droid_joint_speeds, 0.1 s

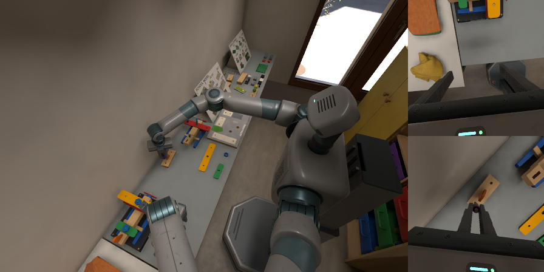R joints 91 3 -107 59 -88 78 -68, 740 -11 101, 8 -11 -99, -83 -56 0, 17. L joints -19 121 22 128 113 -72 45, 430 394 297, 0 0 -100, 0 -100 0, 128. Torso joints 685. Base. Camera 273 511 1052, 24 -60 -76, -93 -36 0

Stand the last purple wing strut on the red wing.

[0.37, 0.16, 0.17, 0.25, 0.19, 0.33, 0.02, 1.00, 0.00, 0.00, 0.00, 0.00, 0.00, 0.00, 0.00, 0.00, 0.000, 0.000, 0.000, 0.00]
